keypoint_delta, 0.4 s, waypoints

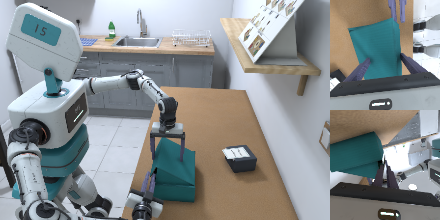R -57 750 837, 10 0 99, -92 -39 9, 13. L 14 740 952, 0 100 0, -99 0 10, 114. Base. Camera 1673, 0 47 88, 100 0 0

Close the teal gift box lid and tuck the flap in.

R495500460535515496462484504 L501501500504501499496501500 B500500500
